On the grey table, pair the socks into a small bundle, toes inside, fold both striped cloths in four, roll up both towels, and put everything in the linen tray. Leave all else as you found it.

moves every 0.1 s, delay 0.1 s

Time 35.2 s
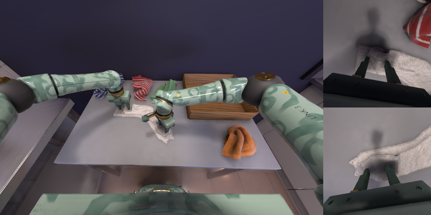C551 R505631322500600500445500583044e573553309 L447631355500600500600500499044e405550302 E500552

R502489497 L496478496
R503492495500500500504 L491473492
R505494491 L484469487
R507495488500500500504 L479465483
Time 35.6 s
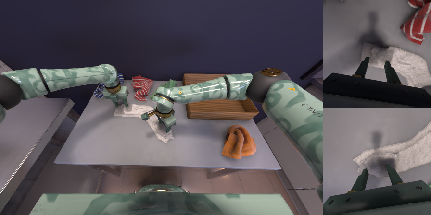C551 R506627321500600500445500583052e574550309 L445622353500600500600500499044e401545300 E500552

R509495486 L475464480
R509496486499500500504 L474464479
R508496488 L477468481
R507497490 L481474484
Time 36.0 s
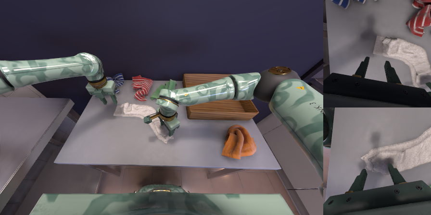C551 R509625315500600500445500583060e578549309 L435607346500600501600500499044e389537292 E500552

R504498494 L489485491
hold
hold
hold
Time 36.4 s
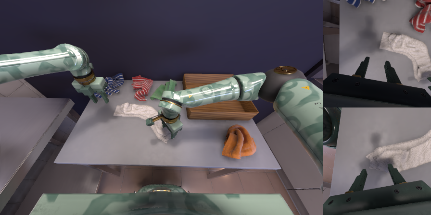C551 R511624313500600500445500583060e580548309 L430600341500600500600500499044e384533287 E500552

R499504499501500501496 L500500499
R498508499502500501493
R497511500503500502500
R496512501503500502496
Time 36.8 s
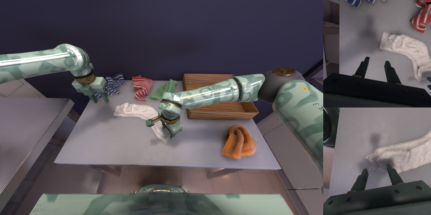C551 R510626313499600501445499583053e580549308 L430600341500600500600500499044e384533287 E500552

R497513500503500502500
R497513500502500502497
R497512501502500502500
R497510501502500501500
